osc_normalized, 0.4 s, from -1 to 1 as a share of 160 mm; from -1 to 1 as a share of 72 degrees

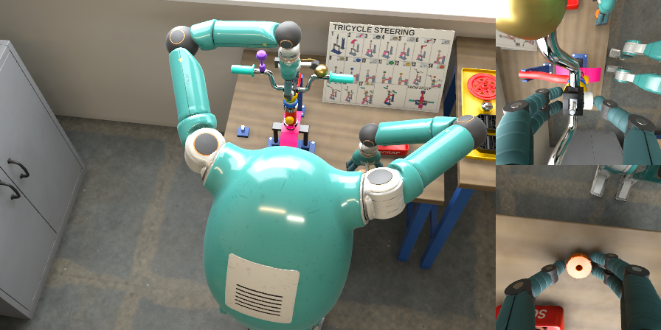R 388 -174 17, 0 0 -100, -28 96 0, 37, tips 0 -28 145, 12 26 146, -12 26 146. L 428 89 351, 3 -2 -100, -99 -12 -3, 44, tips 0 31 145, 12 -31 146, -12 -31 146. Base. Camera -630 -194 1704, 48 21 -85, 29 -95 -7

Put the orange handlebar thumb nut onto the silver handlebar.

[0.000, 0.001, -0.004, 0.000, 0.001, 0.000, 0.59, 0.000, 0.021, 0.000, 0.000, -0.016, 0.000, 0.000, -0.021, 0.000, -0.002, 0.001, 0.147, 0.000, 0.000, 0.003, 0.16, 0.000, 0.014, 0.006, 0.000, 0.000, 0.000, 0.000, -0.008, 0.000, 0.000, 0.000, 0.000]
